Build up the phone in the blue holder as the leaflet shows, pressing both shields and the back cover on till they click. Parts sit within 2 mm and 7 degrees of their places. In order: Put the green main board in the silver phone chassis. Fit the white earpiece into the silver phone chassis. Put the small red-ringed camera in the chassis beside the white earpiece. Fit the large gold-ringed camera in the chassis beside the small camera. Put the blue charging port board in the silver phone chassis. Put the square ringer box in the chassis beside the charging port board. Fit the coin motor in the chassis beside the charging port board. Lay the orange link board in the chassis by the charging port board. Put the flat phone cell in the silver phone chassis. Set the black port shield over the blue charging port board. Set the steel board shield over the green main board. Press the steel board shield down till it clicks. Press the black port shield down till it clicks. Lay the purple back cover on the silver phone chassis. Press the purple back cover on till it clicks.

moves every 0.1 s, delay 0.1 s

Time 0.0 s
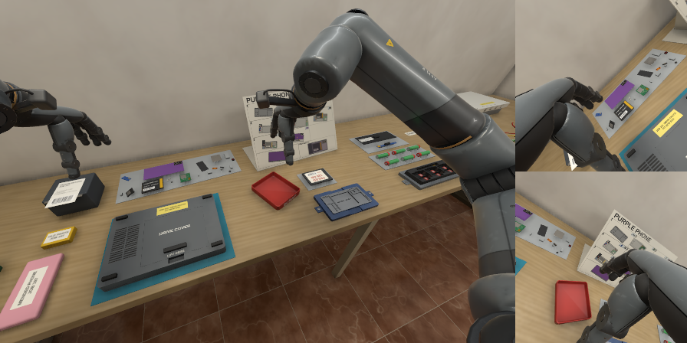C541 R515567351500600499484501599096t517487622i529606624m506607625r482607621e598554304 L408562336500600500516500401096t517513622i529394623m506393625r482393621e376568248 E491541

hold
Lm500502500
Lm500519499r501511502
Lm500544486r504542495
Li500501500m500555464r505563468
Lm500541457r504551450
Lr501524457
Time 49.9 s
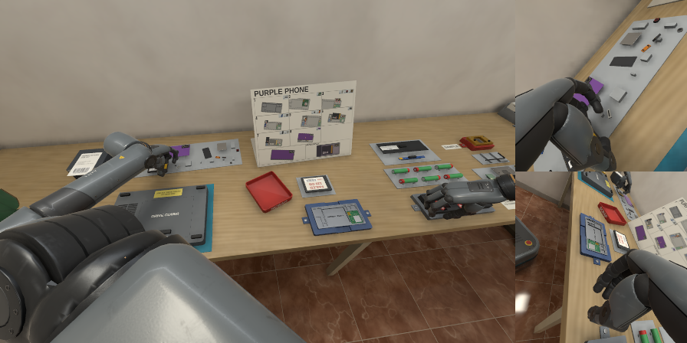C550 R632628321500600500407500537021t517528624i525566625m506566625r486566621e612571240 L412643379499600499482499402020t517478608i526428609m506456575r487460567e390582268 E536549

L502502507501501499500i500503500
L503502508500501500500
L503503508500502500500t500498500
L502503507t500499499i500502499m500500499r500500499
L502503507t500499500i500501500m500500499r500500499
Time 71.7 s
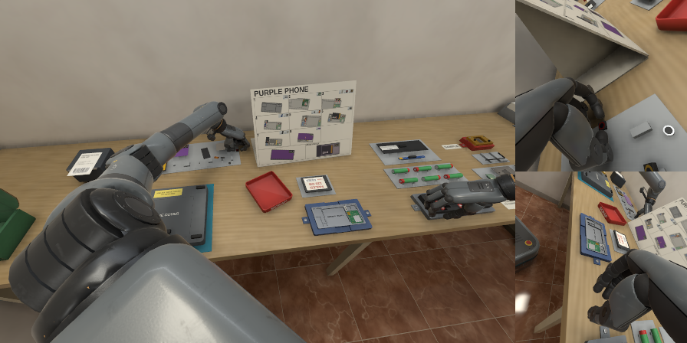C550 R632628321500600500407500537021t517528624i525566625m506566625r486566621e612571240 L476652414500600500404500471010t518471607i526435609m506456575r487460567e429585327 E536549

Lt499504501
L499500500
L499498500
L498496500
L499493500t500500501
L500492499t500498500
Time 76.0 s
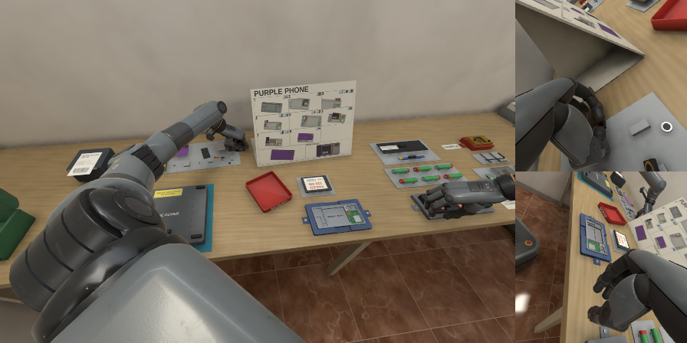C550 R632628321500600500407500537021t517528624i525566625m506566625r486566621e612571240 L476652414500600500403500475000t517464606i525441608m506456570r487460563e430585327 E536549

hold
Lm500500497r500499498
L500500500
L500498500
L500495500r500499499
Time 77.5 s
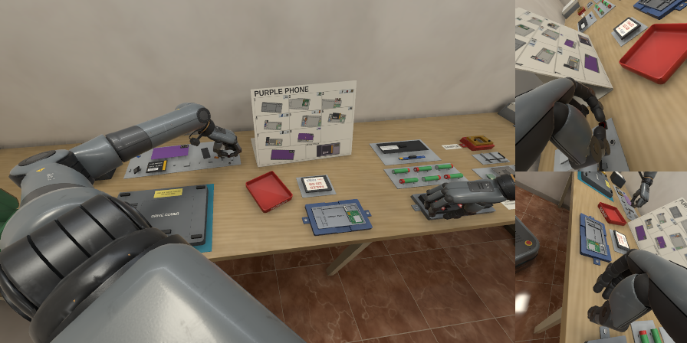C550 R632628321500600500407500537021t517528624i525566625m506566625r486566621e612571240 L470636386499600501404500472000t517464607i525442608m506456565r487458558e403574309 E536549

L526499453499498500500
L544500464499498500500
L554501474499498500500
L558500480
L557499482500498499500
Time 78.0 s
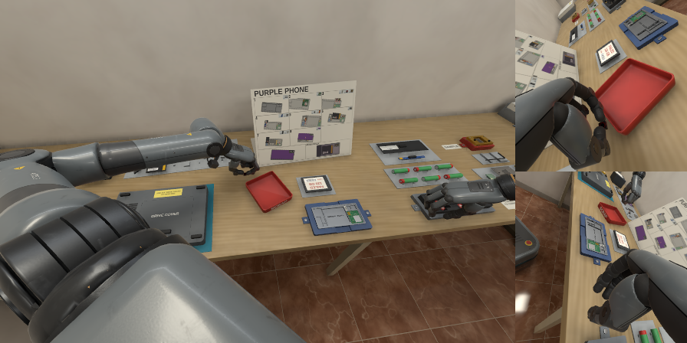C550 R632628321500600500407500537021t517528624i525566625m506566625r486566621e612571240 L491636365499600500405499469000t517464607i525441608m506456565r487458558e397569304 E536549

L558499482
L558499483500498499500
L559499483500497499500
L558500482
L558500482501498500500
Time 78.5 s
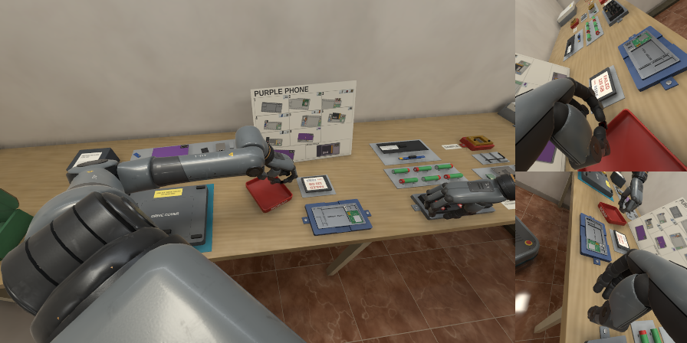C550 R632628321500600500407500537021t517528624i525566625m506566625r486566621e612571240 L523636355500600499406500465000t517464607i525441608m506456565r487458558e414586315 E536549

L558500483501498500500
L557500482500498499500
L557502482
L556505483500499500500
L551510484500499500500
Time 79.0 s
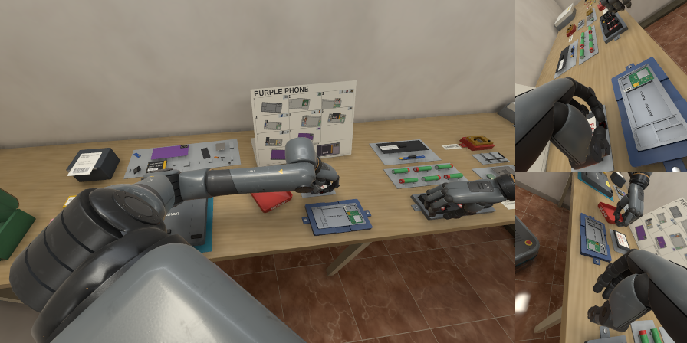C550 R632628321500600500407500537021t517528624i525566625m506566625r486566621e612571240 L556637346499600499407499462000t517464607i525441608m506456565r487458558e442600322 E536549

L545515486501499499500
L535517490501499499500
L526517492500499499500
L516513495
L509510497
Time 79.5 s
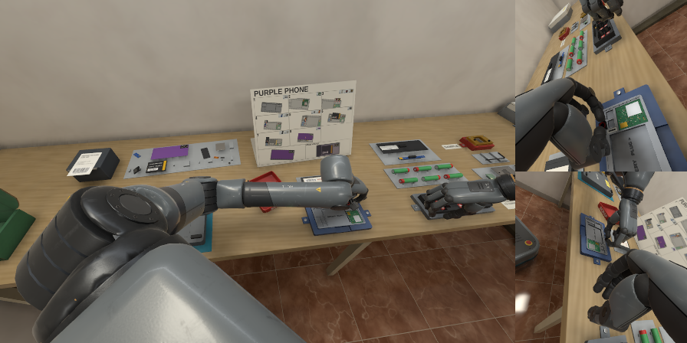C550 R632628321500600500407500537021t517528624i525566625m506566625r486566621e612571240 L576645339499600500408499461000t517464607i525441608m506456565r487458558e464605320 E536549

L504507499
L501505500
hold
hold
hold
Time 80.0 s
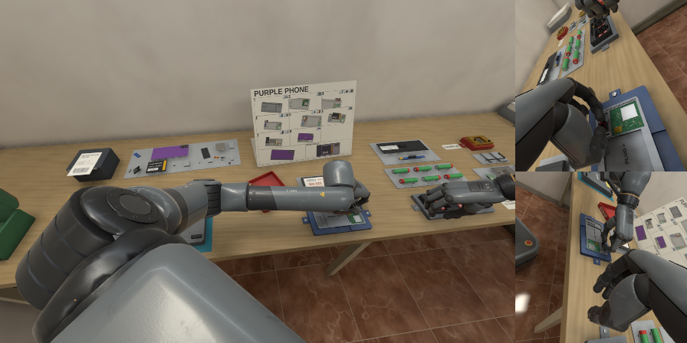C550 R632628321500600500407500537021t517528624i525566625m506566625r486566621e612571240 L578647339500600500408500461000t517464607i525441608m506456565r487458558e466606319 E536549

L500500501500502500500
L501500502500505500500
L502501502500507500500
L502501502500508500500
L500502502500506500500
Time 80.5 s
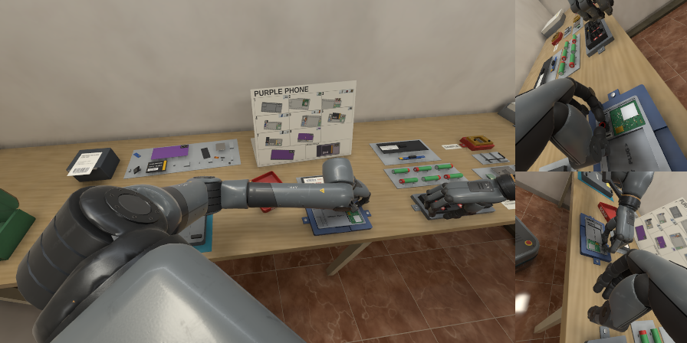C550 R632628321500600500407500537021t517528624i525566625m506566625r486566621e612571240 L579648340500600500405500468000t517464607i525441608m506456565r487458558e466604320 E536549

L500502501500503500500
L500501500
L500501499
hold
L500501500
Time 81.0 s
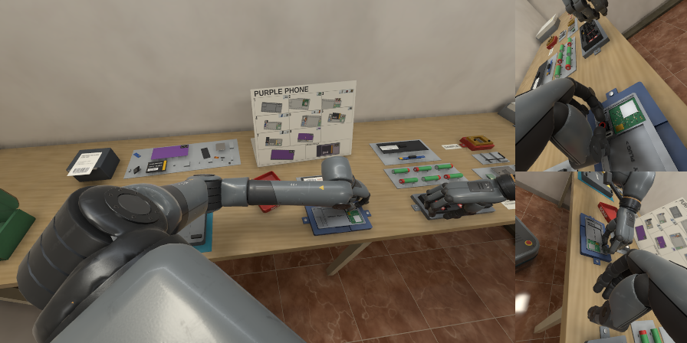C550 R632628321500600500407500537021t517528624i525566625m506566625r486566621e612571240 L579649340500600500404500472000t517464607i525441608m506456565r487458558e466604321 E536549

L500501500
L500501500
L500501500
L500501500
L499501500
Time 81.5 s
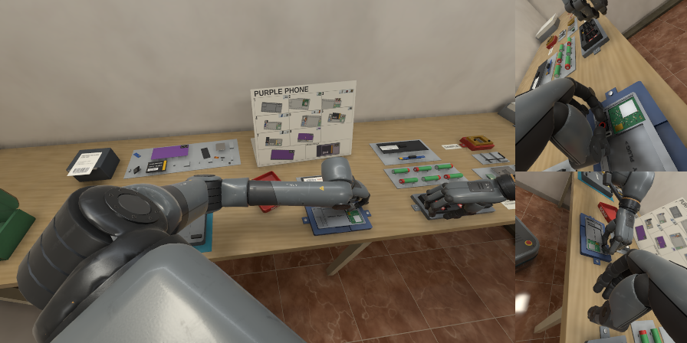C550 R632628321500600500407500537021t517528624i525566625m506566625r486566621e612571240 L579649340500600500404500472000t517464607i525441608m506456565r487458558e466604321 E536549

L499501500
L500501500
hold
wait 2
Lt500499500i500501500
Lt500501500i500499500
